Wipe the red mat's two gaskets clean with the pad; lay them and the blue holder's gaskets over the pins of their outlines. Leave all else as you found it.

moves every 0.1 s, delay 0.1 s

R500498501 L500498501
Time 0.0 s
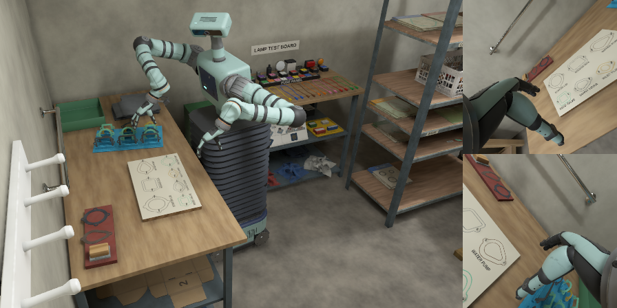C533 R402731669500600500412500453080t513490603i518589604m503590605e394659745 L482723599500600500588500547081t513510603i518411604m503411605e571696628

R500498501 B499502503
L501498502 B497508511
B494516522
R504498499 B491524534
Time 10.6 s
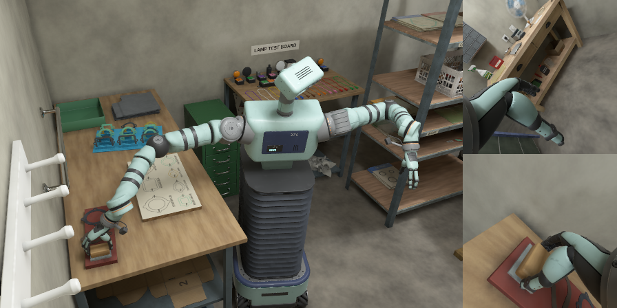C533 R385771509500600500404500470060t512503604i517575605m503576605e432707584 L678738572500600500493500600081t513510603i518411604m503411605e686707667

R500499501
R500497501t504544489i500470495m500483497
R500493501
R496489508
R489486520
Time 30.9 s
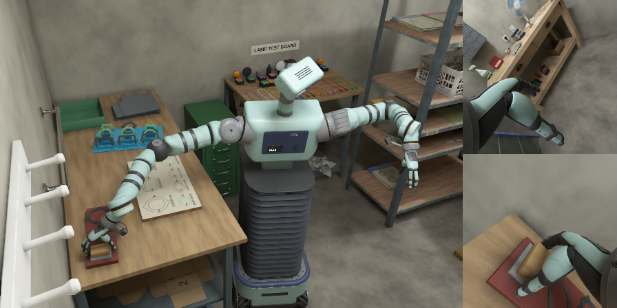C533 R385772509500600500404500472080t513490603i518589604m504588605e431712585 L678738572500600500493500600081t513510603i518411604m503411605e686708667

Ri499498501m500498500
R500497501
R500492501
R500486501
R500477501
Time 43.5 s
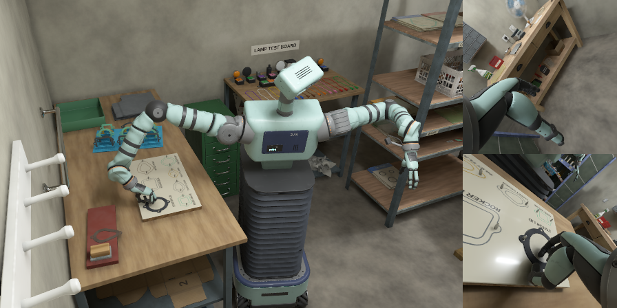C533 R415778580502600502599498485009t514523590i515554592m505536556e430681608 L678738572500600500493500600081t513510603i518411604m503411605e686707667

Rm500500505
hold
R500497501
R500494501
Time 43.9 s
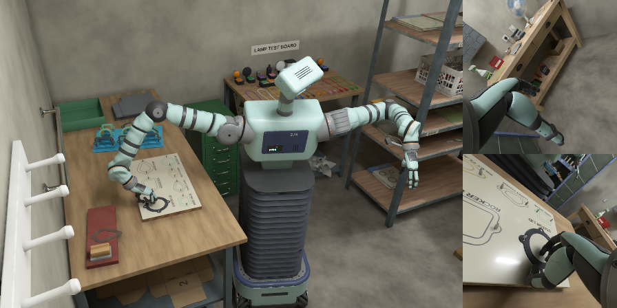C533 R415777580502600502599498485013t514521590i515557592m505536562e430681608 L678738572500600500493500600081t513510603i518411604m503411605e686707667

R501490501
R501485501
R500478501
R500472501
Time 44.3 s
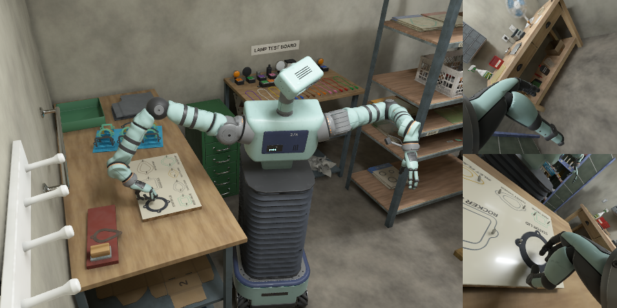C533 R415773581502600502599498485013t514521590i515557592m505536562e431678609 L678738572500600500493500600081t513510603i518411604m503411605e686707667

R498476497500504500500
R492488490500510500500
R488497486500515500500
R488500485500518500500
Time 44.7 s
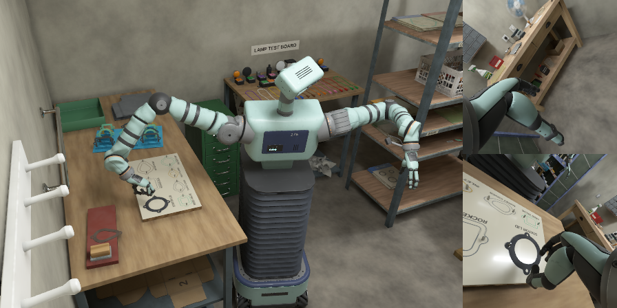C533 R412765577502600502596498471013t514521590i515557592m505536562e433675609 L678738572500600500493500600081t513510603i518411604m503411605e686707667

R488500485499518500500
R488500486499518501500
R489499486500518501500
R489499486500518501500
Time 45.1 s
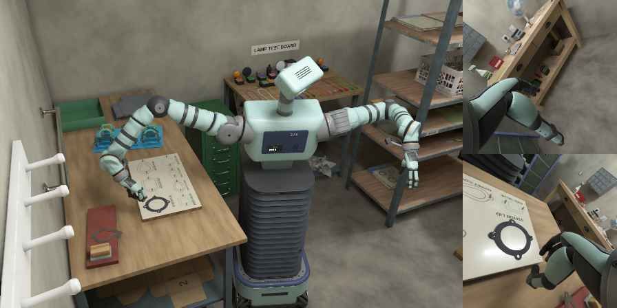C533 R407766571502600502586499449013t514521590i515557592m505536562e432676609 L678738572500600500493500600081t513510603i518411604m503411605e686707667

R488500485499518501500
R488500485499518501500
R488499486499518501500
R489499486500518500500
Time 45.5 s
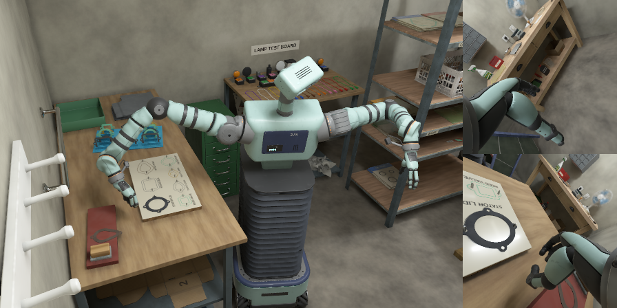C533 R401766563502600501566499425013t514521590i515557592m505536562e431678609 L678738572500600500493500600081t513510603i518411604m503411605e686707667

R489499486500517500500
R489499485499517501500
R489500485499518501500
R489500486500518501500
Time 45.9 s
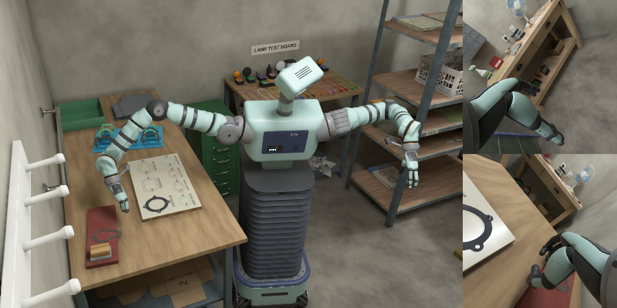C533 R397767557502600500547499412013t514521590i515557592m505536562e430680608 L678738572500600500493500600081t513510603i518411604m503411605e686707667

R488499486500518501500
R488499485499518501500
R489500486499518501500
R489500486500518501500
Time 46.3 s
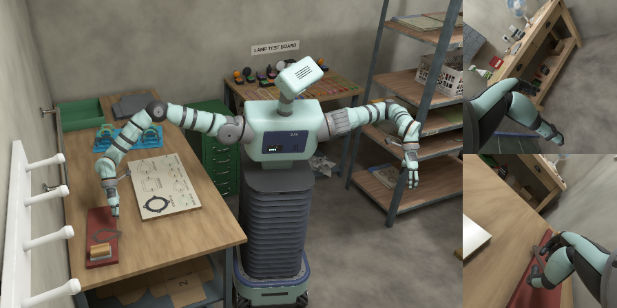C533 R390767550501600500517500401013t514521590i515557592m505536562e430681608 L678738572500600500493500600081t513510603i518411604m503411605e686707667

R489501486500517501500
R489503486500517501500
R490506487500515501500
R492509489499512501500
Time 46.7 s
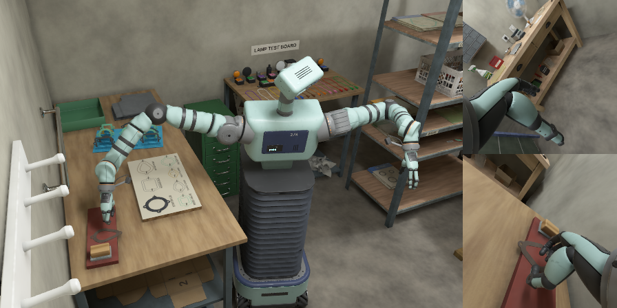C533 R385769543501600501492501400013t514521590i515557592m505536562e429684606 L678738572500600500493500600081t513510603i518411604m503411605e686707667

R493511491499509501500
R496512495
R498509498
hold
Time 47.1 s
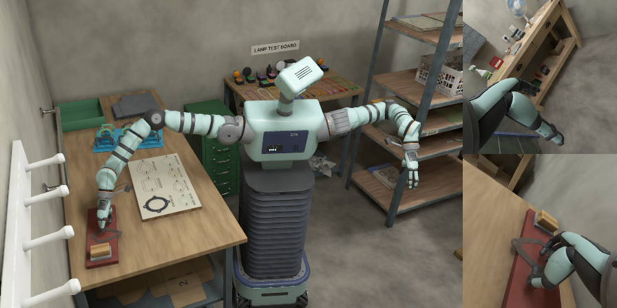C533 R383775540500600500484500401013t514521590i515557592m505536562e427690606 L678738572500600500493500600081t513510603i518411604m503411605e686707667

hold
R501498501
hold
R500501501
R499505502500501500500
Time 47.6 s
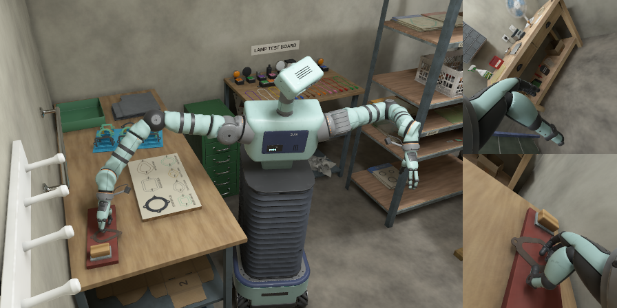C533 R383775540500600500484500401013t514521590i515557592m505536562e427690605 L678738572500600500493500600081t513510603i518411604m503411605e686707667

R499507502
R500506502
R501504501
hold
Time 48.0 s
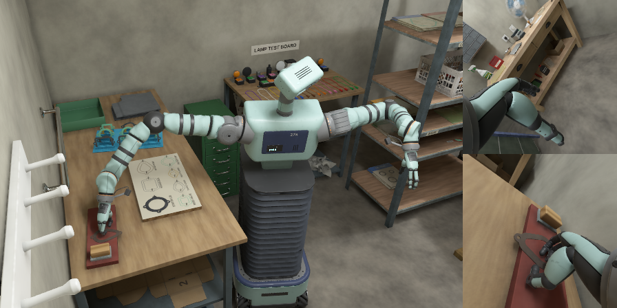C533 R383778541500600500483500401013t514521590i515557591m505536562e427692605 L678738572500600500493500600081t513510603i518411604m503411605e686707667

hold
Ri499501501
hold
Rt500504500i500496501
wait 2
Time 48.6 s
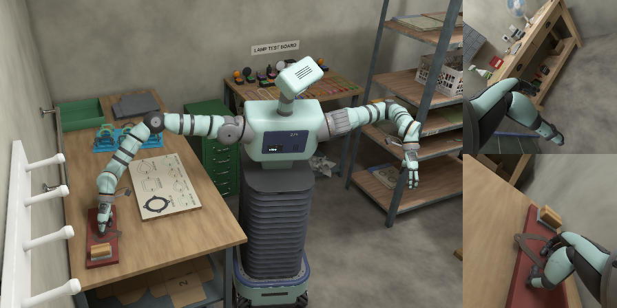C533 R383778540500600500483500401011t514522590i514556591m505536562e427693605 L678738572500600500493500600081t513510603i518411604m503411605e686707667

R500500502t500503500i500495500
hold
Rt500502500i500495500
Rt500502500i500495500
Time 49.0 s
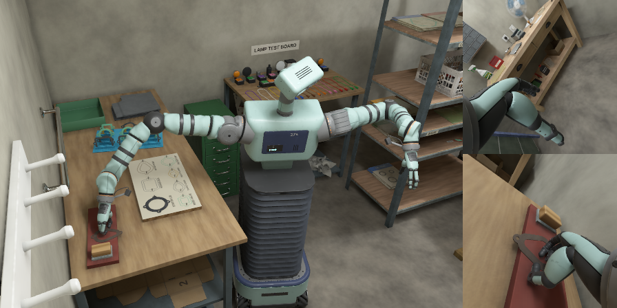C533 R383778540500600500483500401006t514526590i515553591m505536562e427693605 L678738572500600500493500600081t513510603i518411604m503411605e686707667

Rt500502500
Rt500502500i500495500
Rt500503500i501496500
Rt500500499i500498499
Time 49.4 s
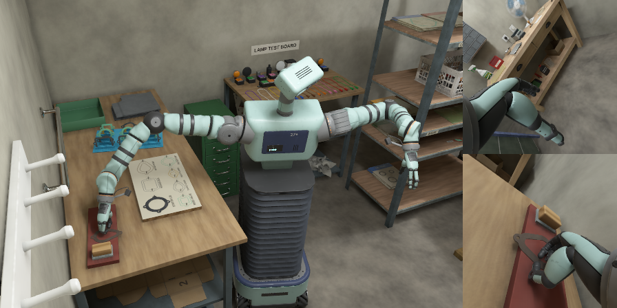C533 R383778541500600500483500401002t515527591i515549592m505536562e427693605 L678738572500600500493500600081t513510603i518411604m503411605e686707667

Rt501502498i501497498m500500498
R500499502m500500497
R500494502t501504499i501496499
R501490501t500504499m500500497
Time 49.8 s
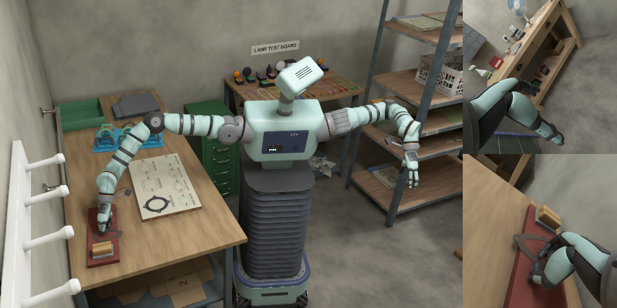C533 R383778541500600500483500401003t515527590i516548591m505536560e427692605 L678738572500600500493500600081t513510603i518411604m503411605e686707667

R501489501m500500497
R500487501t500505498i500496498
R500483501
R501484501m500500498
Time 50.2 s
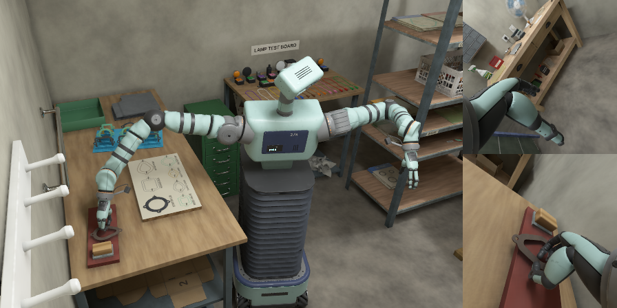C533 R383773541500600500483500401002t515527591i515548592m505537557e428688606 L678738572500600500493500600081t513510603i518411604m503411605e686707667

hold
hold
hold
R501484510500497500500m500501499
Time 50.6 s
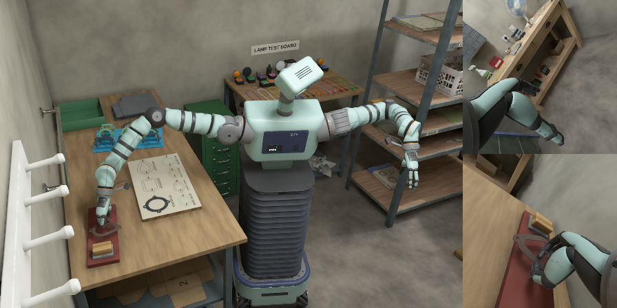C533 R383771541500600500483500401003t515527591i515548592m505537555e428687606 L678738572500600500493500600081t513510603i518411604m503411605e686707667

R502471520500494500500
R503474531500489500500
R504484538501484499500
R503491540500481499500
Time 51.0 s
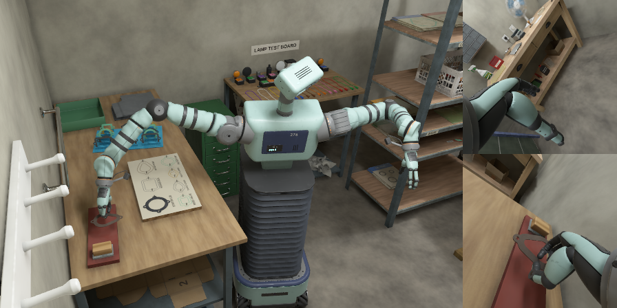C533 R384763548500600500493500400003t515527591i515548592m505537554e431678608 L678738572500600500493500600081t513510603i518411604m503411605e686707667

R503496540500481499500
R503498540501481499500
R504499541501481499500
R504499541500481499500
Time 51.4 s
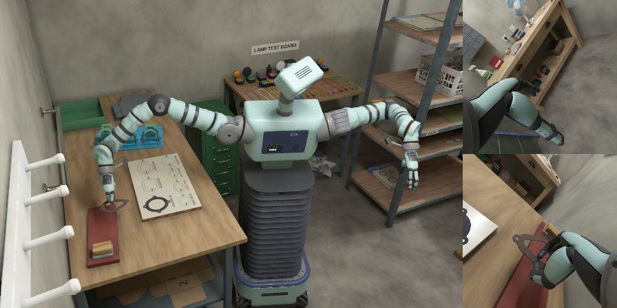C533 R386760567501600500524500403003t515527591i515548592m505538554e432675610 L678738572500600500493500600081t513510603i518411604m503411605e686707667

R504498540500480499500
R504499541501480499500
R503500541501481499500
R503499541501481499500
